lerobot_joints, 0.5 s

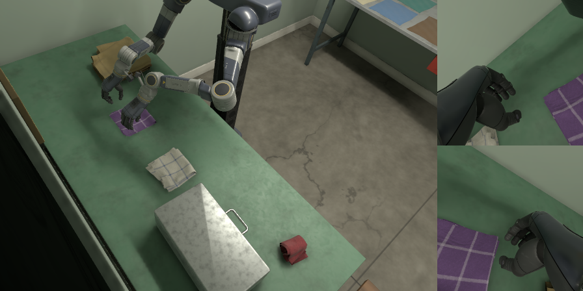R joints 11 33 -41 86 1 -85 45, 552 -92 900, -7 6 -100, 97 -24 -8, 29, tips 14 25 124, 21 69 125, 4 69 125, -13 69 122, -28 71 110. L joints 34 76 -101 90 39 -60 70, 571 101 936, 3 -2 -100, -100 5 -4, 28, tips 15 -26 124, 21 -69 125, 4 -69 126, -13 -69 122, -28 -71 109. Torso joints 636. Base. Camera 946 981 2041, -44 -40 -80, -76 64 10
{"right_j1.pos": 10.7, "right_j2.pos": 32.7, "right_j3.pos": -40.7, "right_j4.pos": 85.5, "right_j5.pos": 0.5, "right_j6.pos": -85.4, "right_j7.pos": 44.9, "right_grip.pos": 30, "right_thumb_x.pos": 14.5, "right_thumb_y.pos": 25.1, "right_thumb_z.pos": 124.5, "right_index_x.pos": 21.4, "right_index_y.pos": 68.7, "right_index_z.pos": 125.3, "right_middle_x.pos": 3.8, "right_middle_y.pos": 68.7, "right_middle_z.pos": 125.3, "right_ring_x.pos": -12.7, "right_ring_y.pos": 69.2, "right_ring_z.pos": 121.9, "right_little_x.pos": -27.8, "right_little_y.pos": 71.3, "right_little_z.pos": 109.5, "left_j1.pos": 33.6, "left_j2.pos": 76.2, "left_j3.pos": -100.7, "left_j4.pos": 89.9, "left_j5.pos": 39.4, "left_j6.pos": -60.2, "left_j7.pos": 69.8, "left_grip.pos": 29, "left_thumb_x.pos": 15.1, "left_thumb_y.pos": -25.6, "left_thumb_z.pos": 124.5, "left_index_x.pos": 21.5, "left_index_y.pos": -68.8, "left_index_z.pos": 125.3, "left_middle_x.pos": 3.8, "left_middle_y.pos": -68.8, "left_middle_z.pos": 125.5, "left_ring_x.pos": -12.6, "left_ring_y.pos": -69.3, "left_ring_z.pos": 121.9, "left_little_x.pos": -27.9, "left_little_y.pos": -70.8, "left_little_z.pos": 109.4, "t1.pos": 636.5, "forward.pos": 0.0, "left.pos": 0.0, "turn_left.pos": 0.0}

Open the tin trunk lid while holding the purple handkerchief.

{"right_j1.pos": 10.7, "right_j2.pos": 23.8, "right_j3.pos": -46.6, "right_j4.pos": 97.6, "right_j5.pos": -7.4, "right_j6.pos": -87.2, "right_j7.pos": 43.2, "right_grip.pos": 35, "right_thumb_x.pos": 15.4, "right_thumb_y.pos": 22.7, "right_thumb_z.pos": 124.4, "right_index_x.pos": 21.4, "right_index_y.pos": 71.1, "right_index_z.pos": 125.3, "right_middle_x.pos": 3.8, "right_middle_y.pos": 71.1, "right_middle_z.pos": 125.3, "right_ring_x.pos": -12.7, "right_ring_y.pos": 71.7, "right_ring_z.pos": 121.9, "right_little_x.pos": -27.8, "right_little_y.pos": 73.7, "right_little_z.pos": 109.5, "left_j1.pos": 48.8, "left_j2.pos": 78.5, "left_j3.pos": -102.6, "left_j4.pos": 110.1, "left_j5.pos": 30.8, "left_j6.pos": -64.9, "left_j7.pos": 75.2, "left_grip.pos": 36, "left_thumb_x.pos": 15.1, "left_thumb_y.pos": -22.2, "left_thumb_z.pos": 124.4, "left_index_x.pos": 21.5, "left_index_y.pos": -71.1, "left_index_z.pos": 125.3, "left_middle_x.pos": 3.8, "left_middle_y.pos": -72.3, "left_middle_z.pos": 125.5, "left_ring_x.pos": -12.6, "left_ring_y.pos": -71.8, "left_ring_z.pos": 121.9, "left_little_x.pos": -27.9, "left_little_y.pos": -74.4, "left_little_z.pos": 109.4, "t1.pos": 635.0, "forward.pos": 0.0, "left.pos": -0.2, "turn_left.pos": 0.0}
